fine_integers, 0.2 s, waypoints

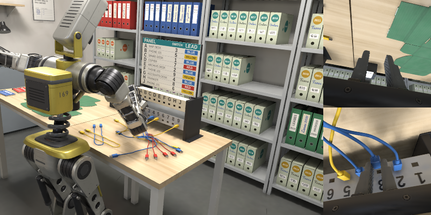R 544 -74 92, 57 -10 -82, 17 99 0, 15. L 379 379 185, 49 -9 -87, 18 98 0, 29. Base. Camera -805 -940 647, 84 46 -30, 50 -86 7
54430,-7441,9154,2188,25224,-676,1480,37876,37851,18499,2340,26095,-629,2879,0,0,0

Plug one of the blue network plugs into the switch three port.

54896,-7562,9141,2179,25030,-669,0,37878,37858,18498,2338,26095,-629,2879,9,1,1
